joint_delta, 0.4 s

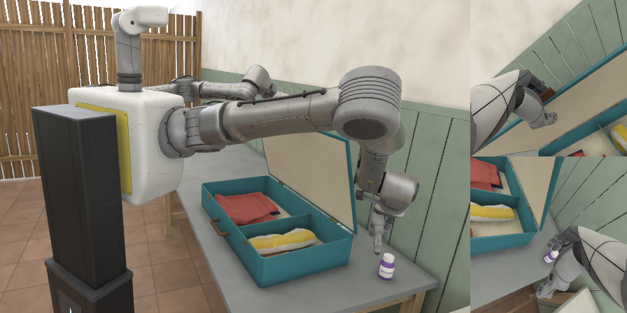R joints 76 115 -116 114 101 -16 -6, 412 -632 189, -8 1 -100, 98 16 -8, 95, tips 9 -5 134, 25 106 135, 7 107 136, -12 107 132. L joints 95 17 -68 100 46 -76 73, 600 -248 455, 21 -13 -97, -81 54 -25, 26, tips 15 -30 134, 25 -72 135, 7 -72 135, -11 -72 132. Torso joints 793. Base. Camera -488 -707 685, 80 52 -30, 56 -83 5

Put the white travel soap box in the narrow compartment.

R477450509464252509856499t500500500m500500500r500500500 L476534491617499446556499t500499499i500500500m500500500r500500500 B500500500
